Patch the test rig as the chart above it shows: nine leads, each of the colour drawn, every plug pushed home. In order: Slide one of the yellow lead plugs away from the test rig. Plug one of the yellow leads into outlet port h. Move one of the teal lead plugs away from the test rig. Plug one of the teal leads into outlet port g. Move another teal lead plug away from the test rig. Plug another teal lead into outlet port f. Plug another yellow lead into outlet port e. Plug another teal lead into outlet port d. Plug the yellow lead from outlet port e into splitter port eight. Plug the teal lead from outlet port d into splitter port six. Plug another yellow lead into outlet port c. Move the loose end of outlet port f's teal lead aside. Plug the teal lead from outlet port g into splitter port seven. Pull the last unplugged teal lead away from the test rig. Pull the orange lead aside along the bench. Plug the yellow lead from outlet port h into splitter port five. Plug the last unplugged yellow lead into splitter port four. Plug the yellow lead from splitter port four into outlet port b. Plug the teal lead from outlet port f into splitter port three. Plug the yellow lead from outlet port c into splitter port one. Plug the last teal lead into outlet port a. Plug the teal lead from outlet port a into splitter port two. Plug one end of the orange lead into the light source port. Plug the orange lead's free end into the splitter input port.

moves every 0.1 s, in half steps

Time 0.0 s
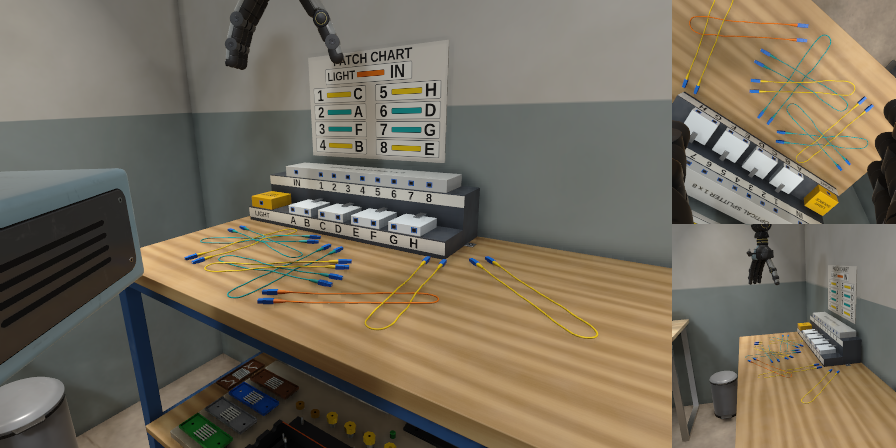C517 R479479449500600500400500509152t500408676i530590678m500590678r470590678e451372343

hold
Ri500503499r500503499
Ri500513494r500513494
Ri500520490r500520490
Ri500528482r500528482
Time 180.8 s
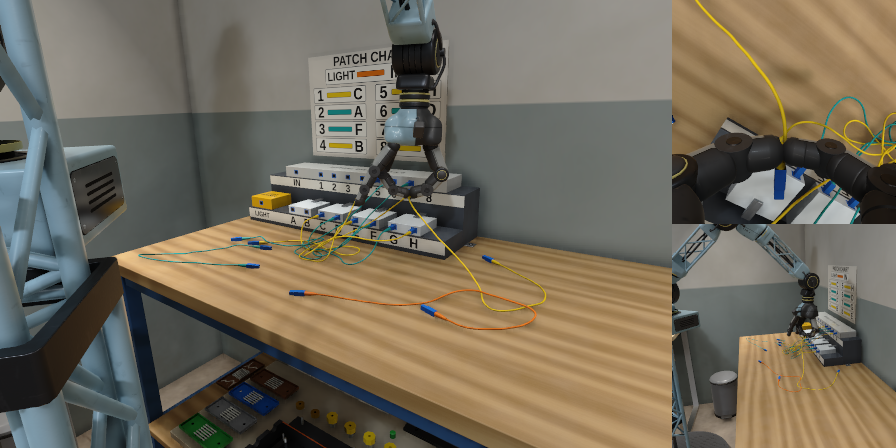C517 R534548460494600496402495517000t500488658i530599675m500508660r470598675e497406384

R395486581495534503500
R397490582495534503500i500498501r500498501
R397490582495534503500
R399490582495534503500
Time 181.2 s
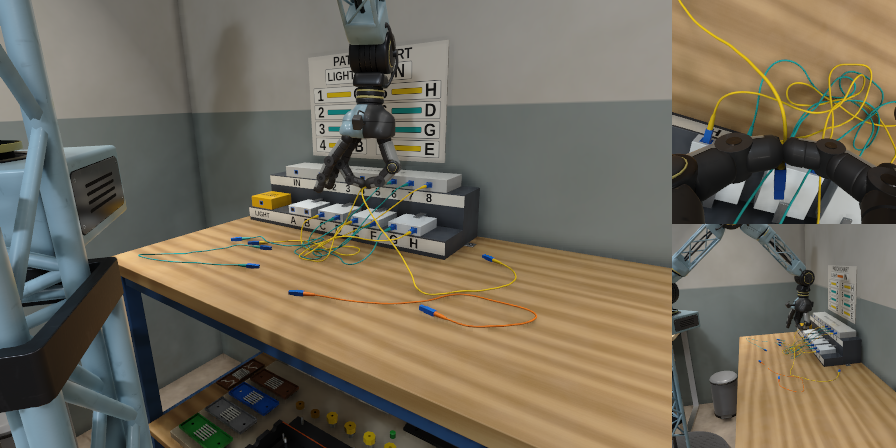C517 R513546477492600494409495541000t500488658i530597676m500508660r470596676e486404397

R408492590498532501500
R426496599498530501500
R463504606498524501500
R502514610498518501500
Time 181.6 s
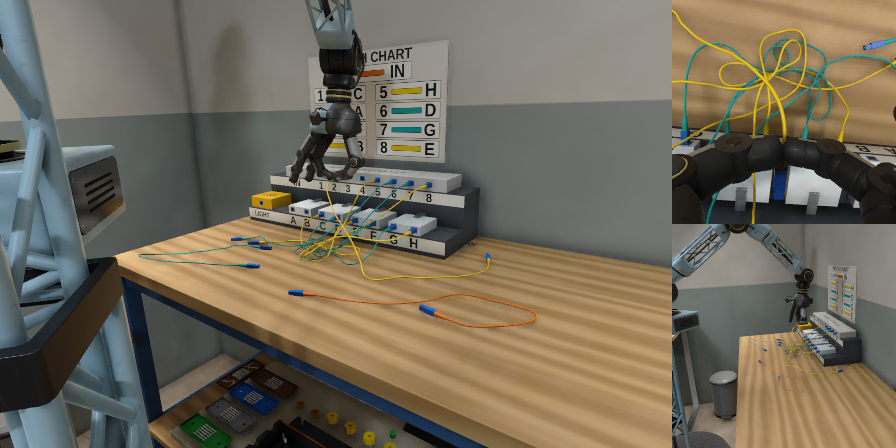C517 R498545497490599494420495559000t500488658i530597676m500508660r470596676e478409411

R532522603500510502500
R544524589501506502500
R541520566
R529516542
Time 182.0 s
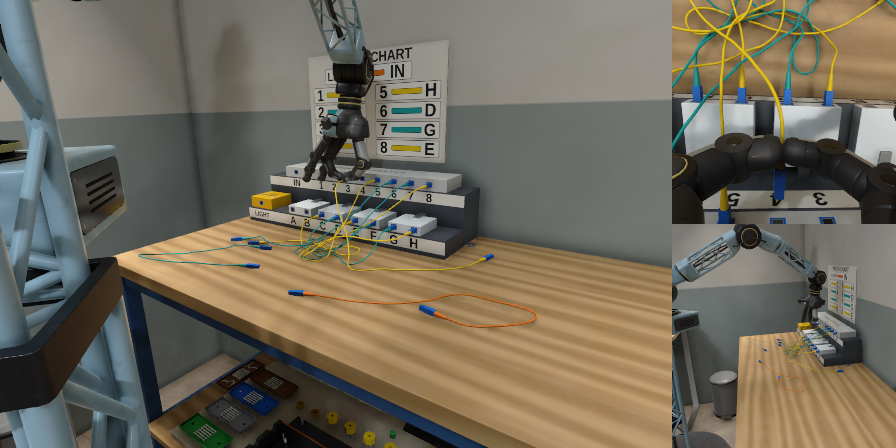C517 R505549515488599494423494564000t500488658i530597676m500508660r470596676e480425424

R516510518
hold
R500500498500500498500
hold
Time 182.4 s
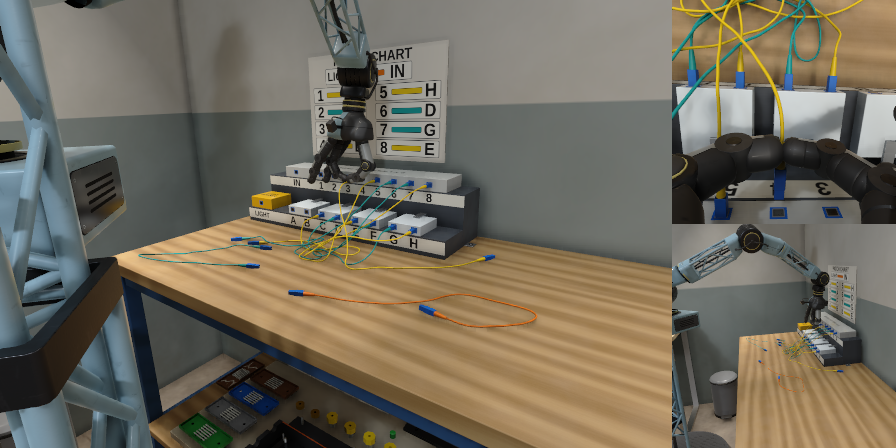C517 R507550518488599494423495564000t500488658i530597676m500508660r470596676e481428425

hold
R500500500
hold
R501500502502500500500
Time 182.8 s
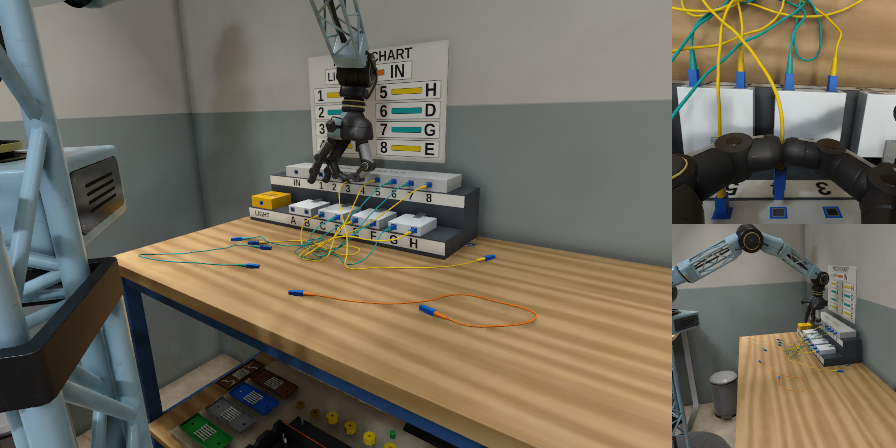C517 R507550518489599494423495564000t500488658i530597676m500508660r470596676e481428425

R504500507
R510502511504498501500
R509502513
R510500511
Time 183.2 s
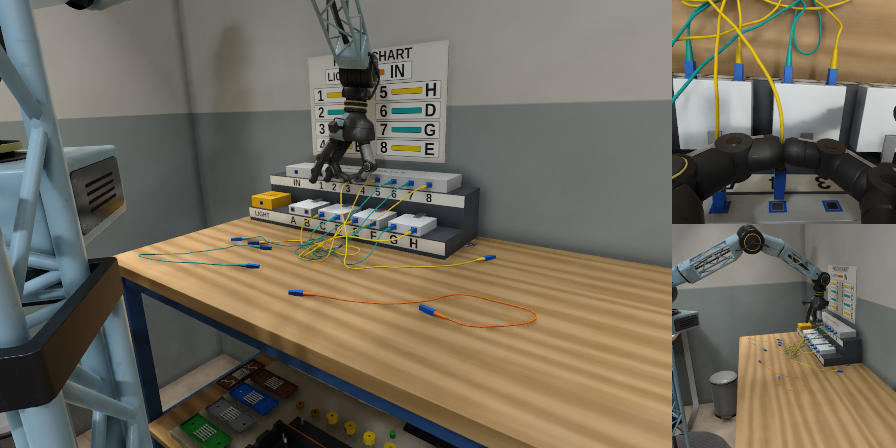C517 R509551519488599496422493563000t500488658i530597676m500508660r470596676e482430426

R510498511
R510500511
R510500511
R508500510
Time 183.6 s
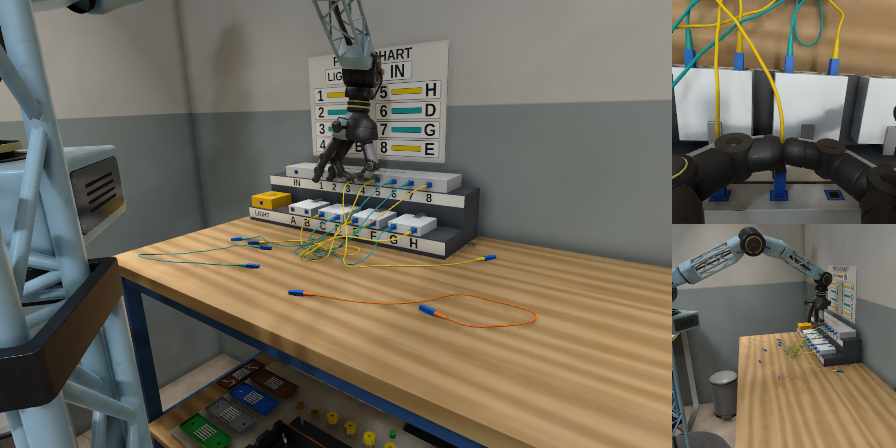C517 R510551521488599496422493563000t500488658i530597676m500508660r470596676e482432427

R509498513
R513498515
R514498518500498498500
R515498516500496500500
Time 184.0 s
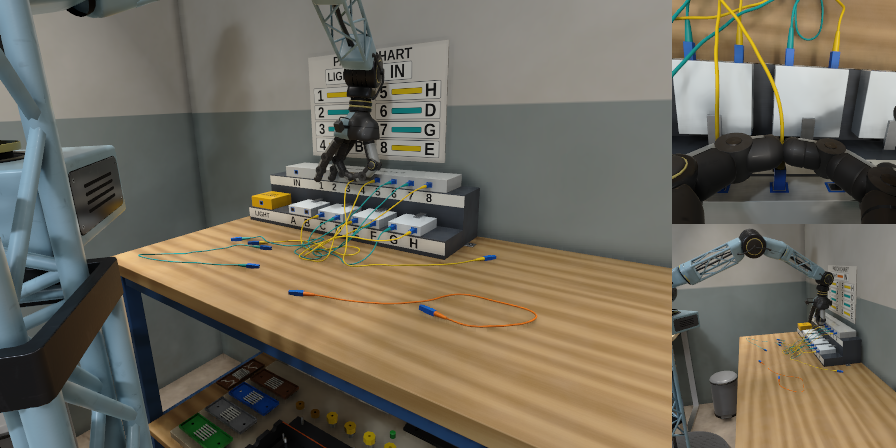C517 R512551523488599496422493562000t500488658i530597676m500508660r470596676e482435428

R511500513
hold
R509498513500502498500
hold
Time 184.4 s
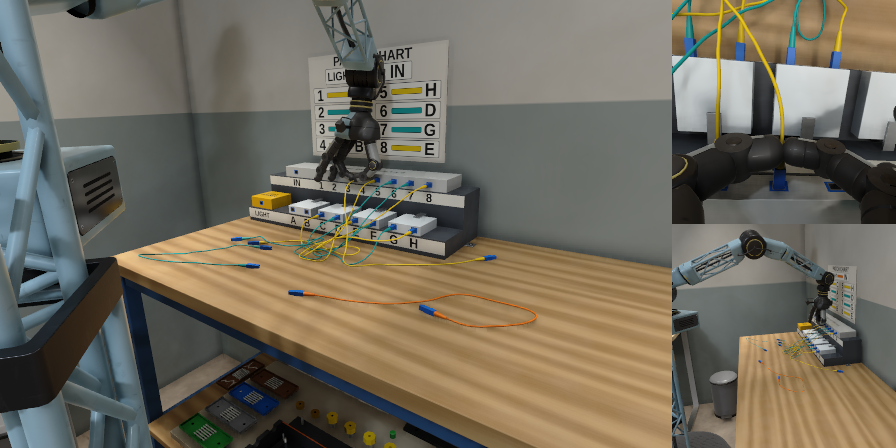C517 R512551523488599496421493561000t500488658i530597676m500508660r470596676e483435428

R508500510t500510494m500484490
R505500505t500501499m500498499e504504499
R501500502t500499500m500501500
R502500500
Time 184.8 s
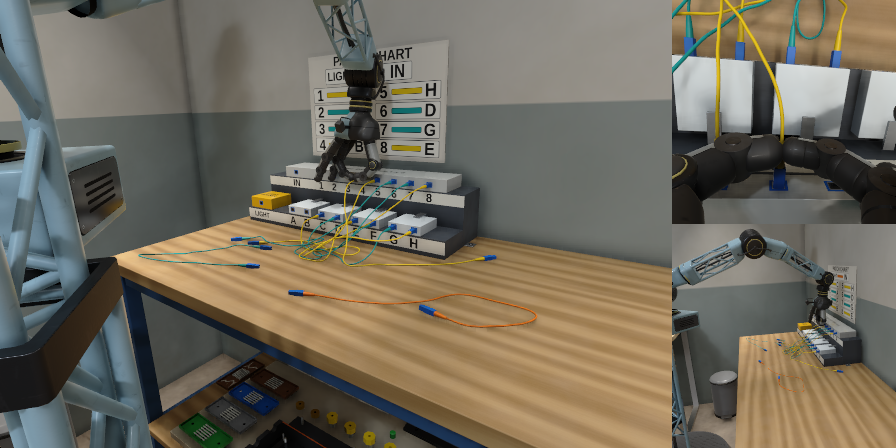C517 R512551523488599496421493561000t500487658i530597676m500508661r470596676e483435428

R499490498
R498470493
R499456485t500496500m500503500
R511452474496500499500t500493500i500510494m500508500r500511494
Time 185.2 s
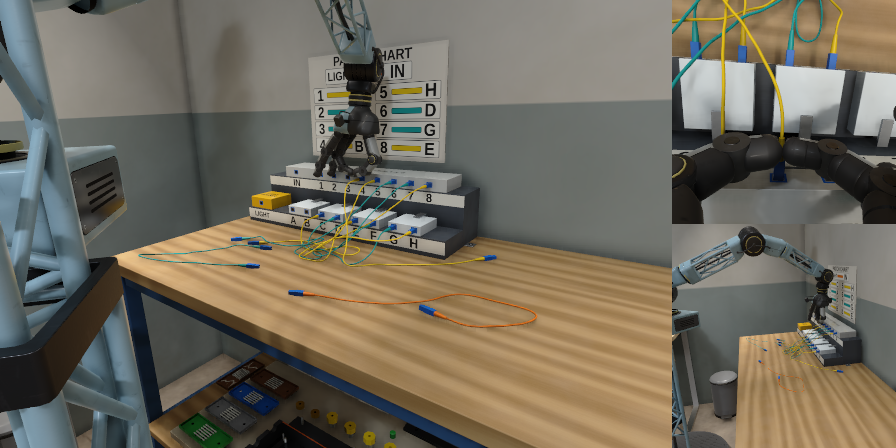C517 R511546522488599496421493561000t500486658i530597676m500509661r470595676e482431426

R527466459494500499500t500492500i500516490m500510500r500517490
R549480444492500500500t500495500i500520487r500520487
R566492424490500500500i500516489r500516489
R579496413488500499500i500512491r500513490
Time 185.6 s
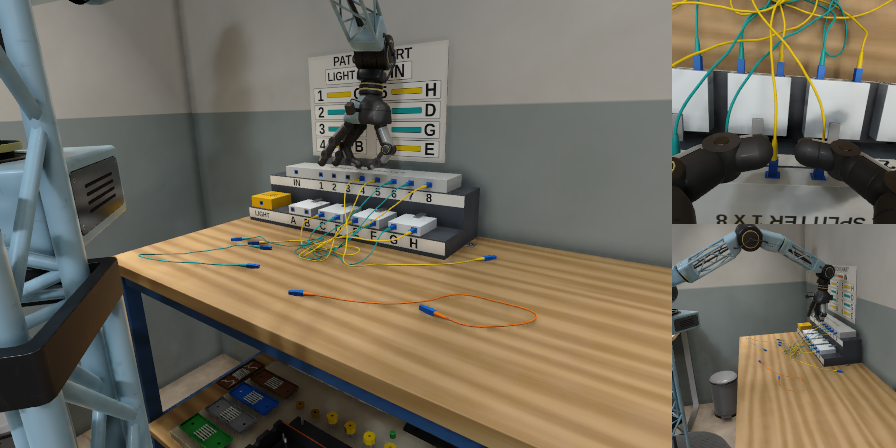C517 R520541511489599491421497561016t500479658i530616664m500518661r470615664e485426420

R585498406488500499500i500508494r500509493
R585498406488500499500i500505496
R586500404488500497500
R586500404486500497500r500501499
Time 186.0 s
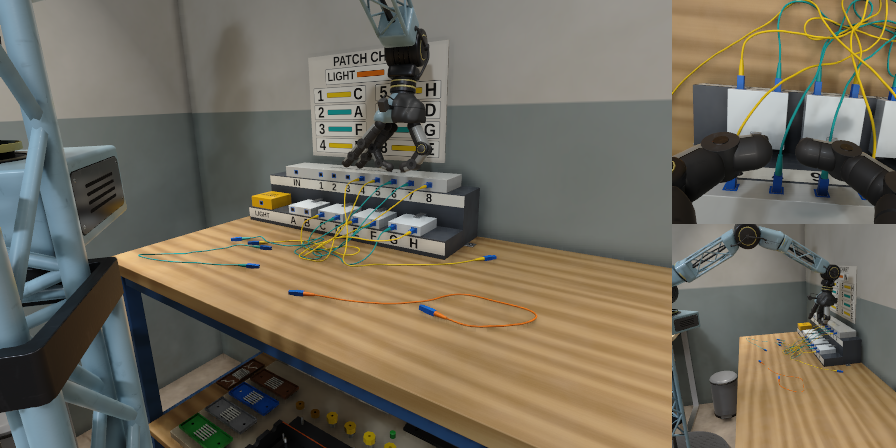C517 R538541491490598484421502561017t500479658i530624658m500519661r470624657e491424413

R586500404486498499500i500501499m500500499e533506465
R586500404486498499500i500502498
R586502404488500499500
R585502406488500497500
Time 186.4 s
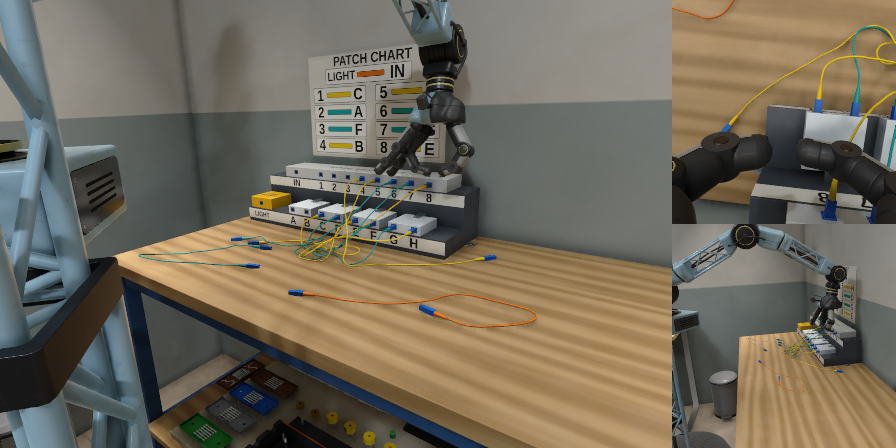C517 R556541471491596475421508560017t500479658i530623659m500519660r470624657e498425405

R585506406488498497500i500503497
R585514406486498497500
R582528409488498499500
R576546418488498497500
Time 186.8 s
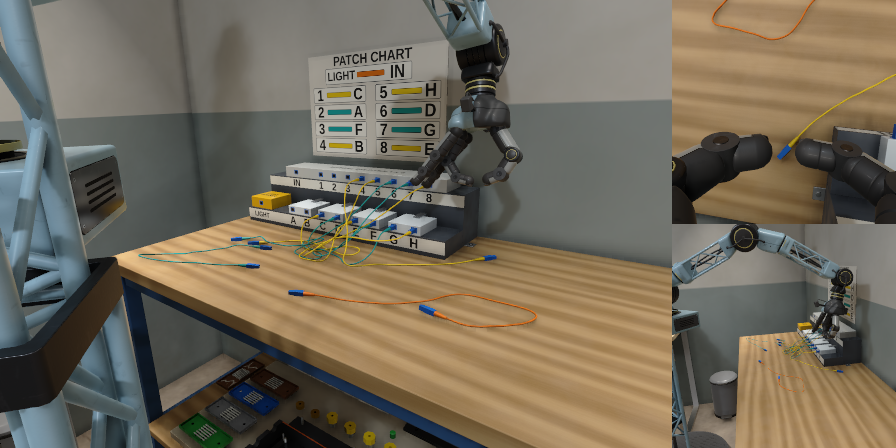C517 R573543452492594467420514559017t500479658i530622659m500519660r470624657e504430400

R563572429490500498500
R541596452492500498500
R524608471e530570503
R514608485e523568508
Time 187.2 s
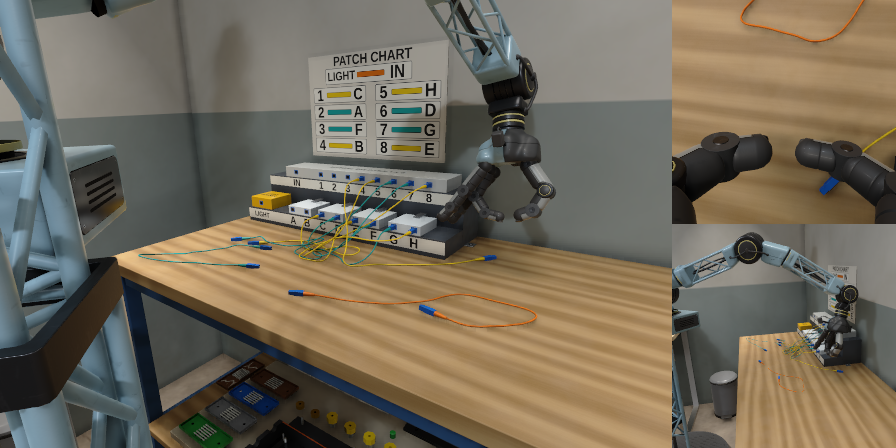C517 R582558441493592463420517558017t500479658i530622659m500519660r470624657e511443400

R506592491e517556504
R500568498500498498500
R499544498
R499534498
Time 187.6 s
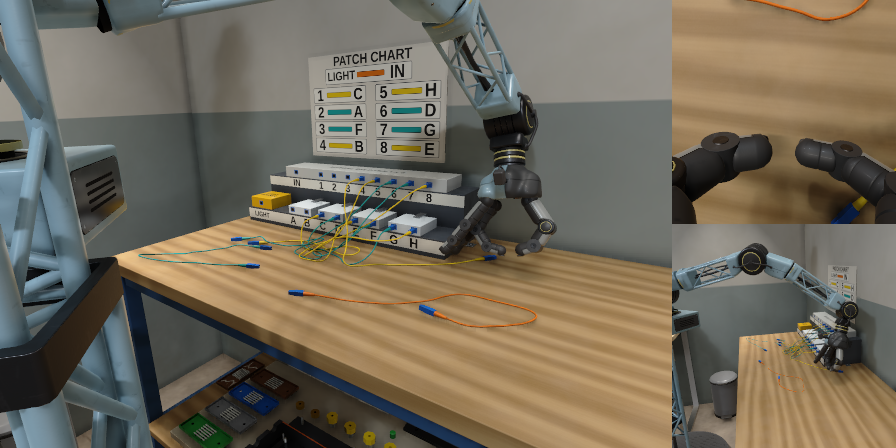C517 R584577439493592462420518557017t500479658i530622659m500519660r470624657e514453401

R499524489
R496512474
R495502462
R495498455
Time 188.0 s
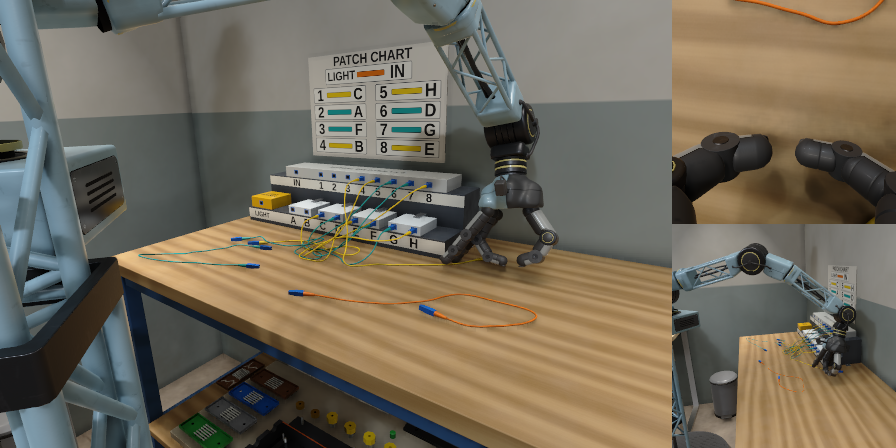C517 R583580435493592462420518557017t500479658i530622659m500519660r470626656e515452399

R496500458
R497500456
R497498456
R495498455r500498502
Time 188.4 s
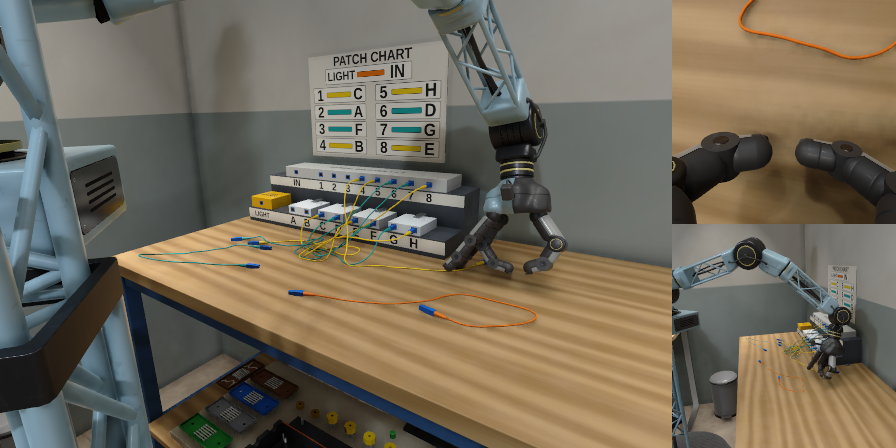C517 R583580426494592462420518557017t500479658i530622659m500519660r470626656e516446394

R494500457
R495498455
R496496460
R496488466
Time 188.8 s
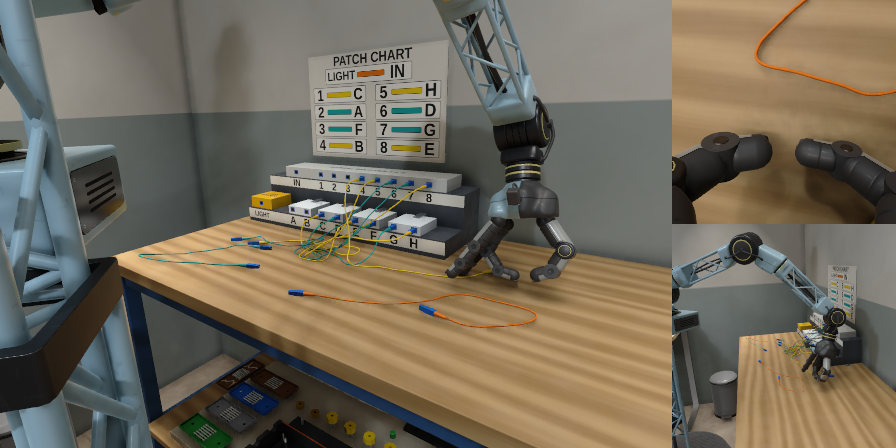C517 R582580417494592462420518557017t500479658i530622659m500519660r470625657e516441390

R498480477
R499474487
R498468500500500500500r500501499
R496460509502498499500
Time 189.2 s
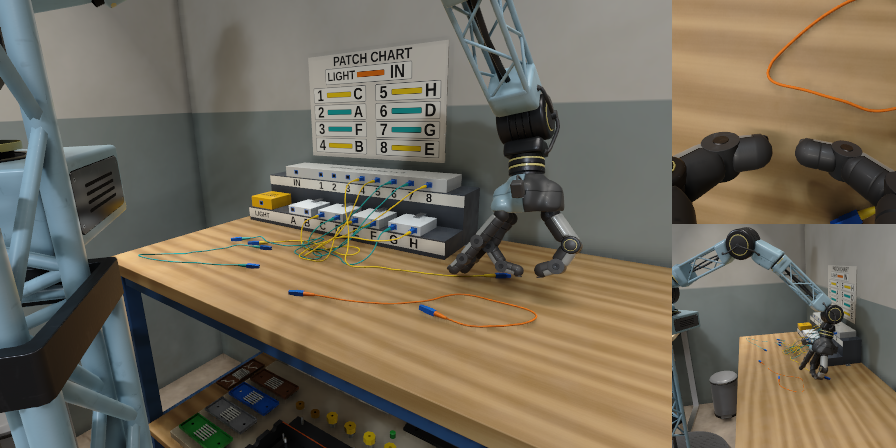C517 R581575414494592462420518557017t500479658i530622659m500519660r470624658e515436388

R488454532509492498500
R473456566521482497500e482448481
R462458596532474498500
R457460609537468499500
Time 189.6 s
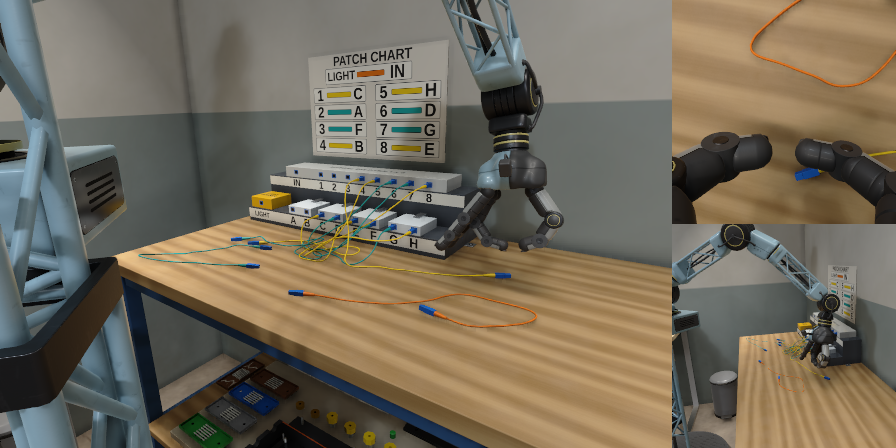C517 R577566426499597474414513550017t500479658i530622659m500519660r470625657e511426385

R457464607537468501500
R463474592532472504500
R472498569526478504500
R483538543517486504500
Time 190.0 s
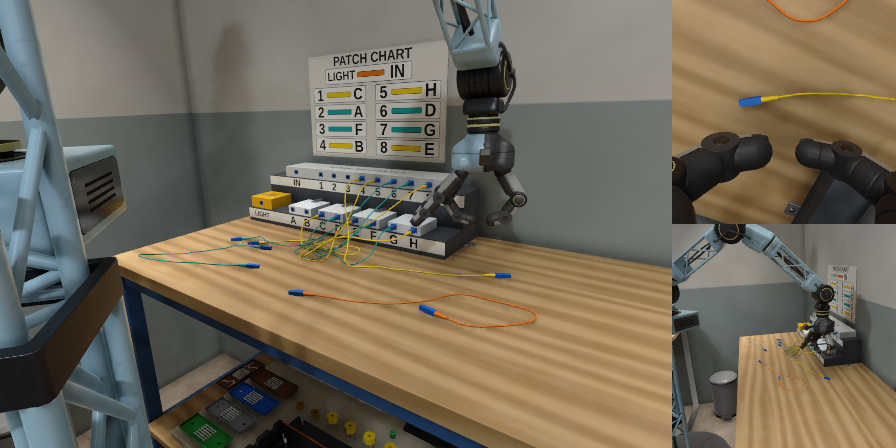C517 R569561445501600495406503533017t500479658i530622659m500519660r470625657e510421380

R492562525512492503500
R497562512
R500542502
hold
